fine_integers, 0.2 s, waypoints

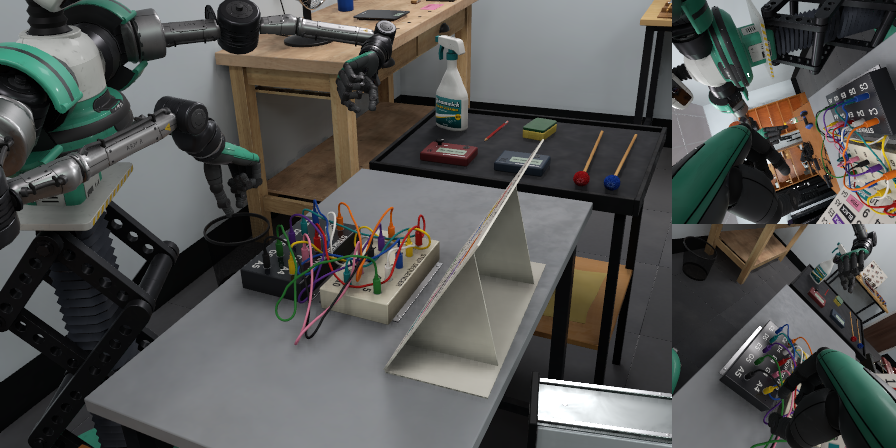R 334 -147 1026, 4 -4 -100, 41 91 -2, 8, tips 15 31 124, 16 64 125, 7 43 74, -10 41 66, -21 39 59. L 563 202 1074, 26 -86 -43, 95 30 -1, 8, tips 15 -30 124, 15 -63 125, 6 -43 74, -10 -40 66, -22 -39 59. Base. Camera 580 -1249 1550, -6 89 -46, 100 3 -7
33373,-14731,102574,6475,30208,-440,801,1483,3058,12400,1553,6398,12524,668,4320,7379,-1018,4054,6560,-2145,3911,5934,56263,20211,107429,12460,17072,-8015,839,1535,-2991,12407,1524,-6327,12536,629,-4332,7407,-988,-4040,6580,-2151,-3878,5944,0,0,0

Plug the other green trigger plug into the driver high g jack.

32568,-19824,103663,6596,30507,-393,826,1493,3052,12398,1546,6295,12563,661,4290,7389,-1024,4058,6496,-2139,3862,5973,56251,20216,107440,12463,17079,-8001,850,1508,-2943,12454,1524,-6307,12587,622,-4344,7400,-995,-4031,6523,-2098,-3953,5883,3,10,5
